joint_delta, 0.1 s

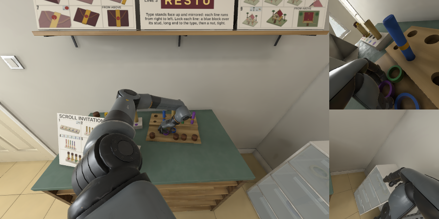R joints 74 83 -41 124 81 -89 59, 543 -205 431, 0 0 -100, 100 0 0, 96, tips 17 -13 122, 29 106 123, 6 107 125, -18 107 121. L joints 48 76 -70 75 -109 96 -33, 447 489 21, -1 0 -100, 71 -70 -1, 36, tips 17 -22 123, 26 -74 124, 6 -75 124, -13 -40 65. Torso joints 666. Base. Head 52 37. Camera 104 68 635, 49 63 -60, 79 -62 0

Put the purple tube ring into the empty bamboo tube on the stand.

R500500500500500500500500 L500500500500500500500484t503469490i499515496m500516495r500500498 B500500500
